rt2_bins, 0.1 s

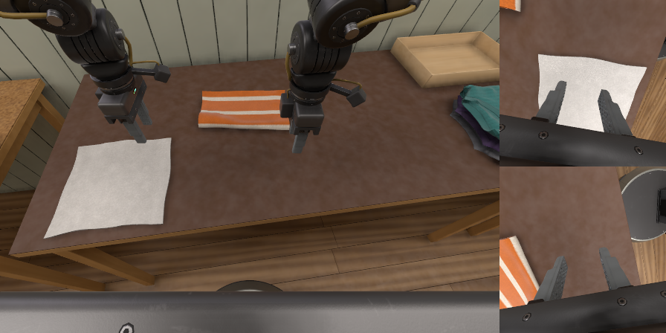R 463 -104 168, 0 0 -100, -100 0 0, 46. L 492 245 168, 0 0 -100, -100 0 0, 46. Base. Head 0 56. Camera 121 0 564, 56 0 -83, 0 -100 0

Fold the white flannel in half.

0 128 128 128 128 128 128 148 128 128 128 128 128 128 149 139 128 141 128 128
